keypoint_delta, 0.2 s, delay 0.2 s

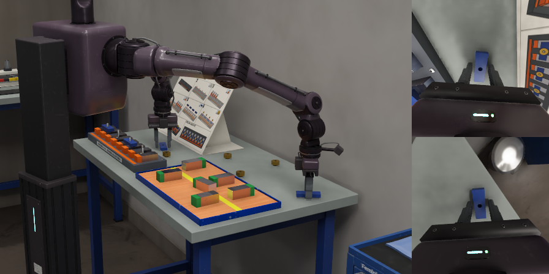R 322 742 1920, 0 100 1, -9 1 -100, 37. L -168 742 2436, 0 100 0, 99 0 15, 37. Base. Camera 744, 0 28 96, 100 0 0

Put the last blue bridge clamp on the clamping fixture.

R500500500499500479503500522 L500500499479499497522499503 B500500500
